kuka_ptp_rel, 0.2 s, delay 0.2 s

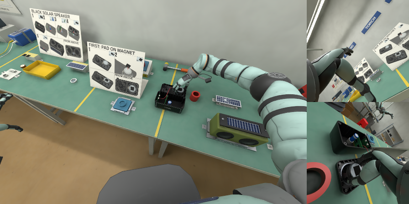R joints 72 52 -76 56 -73 80 60, 569 -248 36, 7 1 -100, -17 98 0, 44, tips 12 8 105, 18 65 105, 3 65 105. L joints -29 66 18 110 12 23 43, 426 452 171, 78 -25 -57, -55 18 -82, 81, tips 13 31 89, 18 -110 90, 4 -110 90. Torso joints 238. Base. Head -8 47. Camera 138 -11 553, 57 -10 -81, -15 -99 2

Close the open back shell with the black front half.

R: PTP_REL {A1 0.16, A2 0.21, A3 0.00, A4 0.23, A5 -0.01, A6 0.13, A7 0.12}
R: GRIP(25.6)
L: PTP_REL {A1 -0.12, A2 0.52, A3 0.02, A4 0.27, A5 0.82, A6 -1.03, A7 0.94}
L: SET_middle({middle_x 0.0, middle_y 0.0, middle_z 1.1})
